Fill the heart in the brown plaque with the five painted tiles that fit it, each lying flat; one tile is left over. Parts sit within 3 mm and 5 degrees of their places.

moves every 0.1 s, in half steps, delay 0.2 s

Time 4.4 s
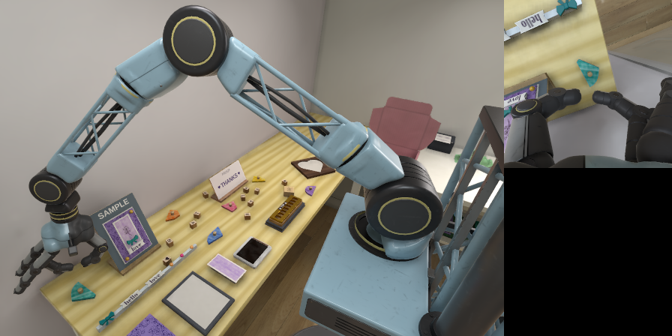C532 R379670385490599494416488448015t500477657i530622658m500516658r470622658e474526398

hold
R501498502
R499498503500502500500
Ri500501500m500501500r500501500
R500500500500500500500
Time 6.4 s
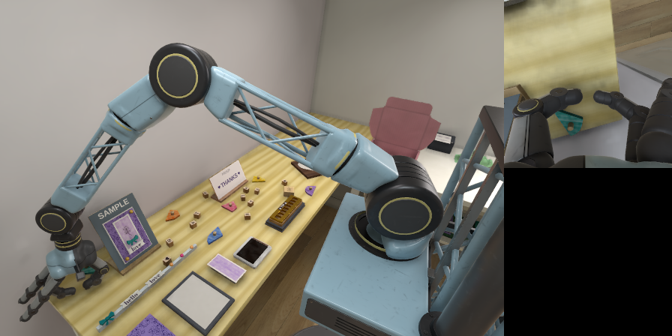C532 R377690382491599493421488439017t500479658i530625657m500519660r470625657e466541398

hold
R502496499
R500488500
R500476500
R500456500498496501500
R502440499498490501500
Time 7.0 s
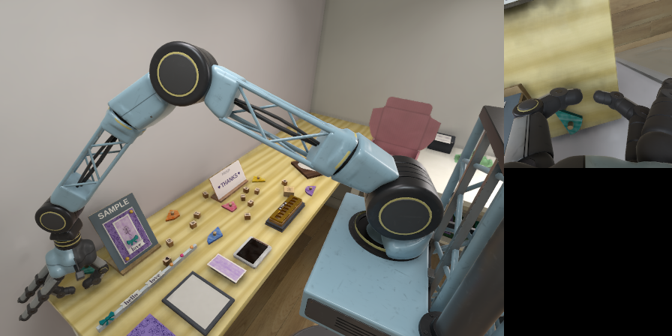C532 R377689382491599493421488439017t500479658i530625657m500519660r470625657e466541398

R503442497497476499500
R505458494497460497500
R503472495496444495500
R505476494496434495500
R506480498498428494500
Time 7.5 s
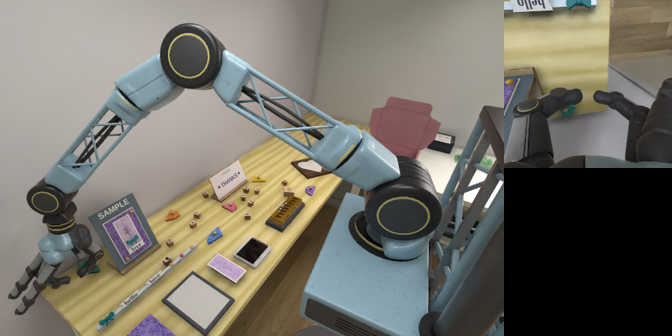C532 R378676381493599489438488423017t500479658i530625657m500519660r470625657e471534402

R507486502498426492500
R506490505497424490500
R505490511500424492500
R508492512500426494500
R507492515502426493500
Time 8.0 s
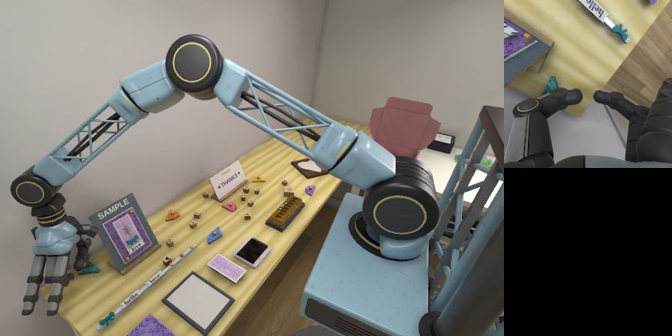C532 R380672382508599488502488401017t500479658i530625657m500519660r470625657e470541411

R502494520502426493500
R498494520504428492500
R498496521505438494500
R497496518505448496500
R498496513503464497500
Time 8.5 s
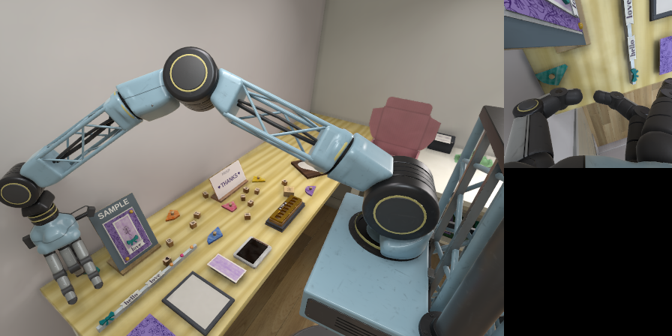C532 R381670387519598500564488424017t500479658i530625657m500519660r470625657e468547412

R498498507501478497500
R499500503502490499500
hold
hold
hold
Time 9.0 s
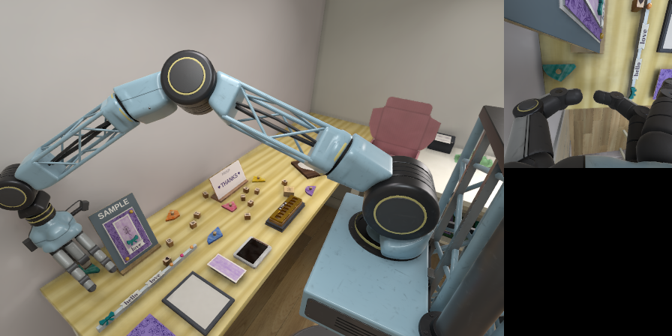C532 R381669390520598507581488442017t500479658i530625657m500519660r470625657e467549411

hold
R501498497501508502500
R503498495501518502500
R503498491501532504500
R504496486502548506500e506488505
R505494482502562506500
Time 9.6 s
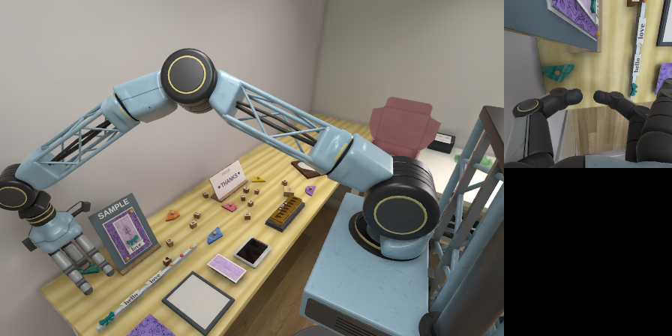C532 R381669388519598506572490431017t500479658i530625657m500519660r470625657e467547410

R506496479502570508500
R506498479504574507500
R507496483506576506500
R508496487508576506500
R508496487508576504500
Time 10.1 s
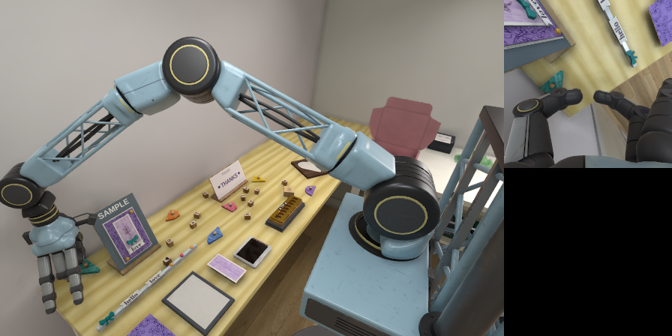C532 R382668383514599499522496403017t500479658i530625657m500519660r470625657e469542409

R509498489509576503500
R510498493511576501500
R513500494510576499500
R510500497510576499500
R510500499510576497500
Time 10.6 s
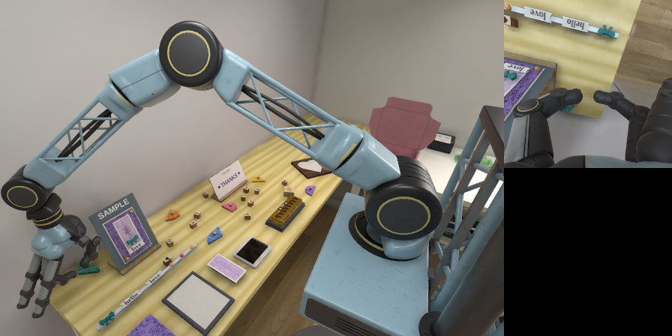C532 R385668381510599499451504413017t500479658i530625657m500519660r470625657e471533400

R510498499510576497500
R510500499509576495500
R511502501508576493500
R511502501506578492500
R511500501504578492500
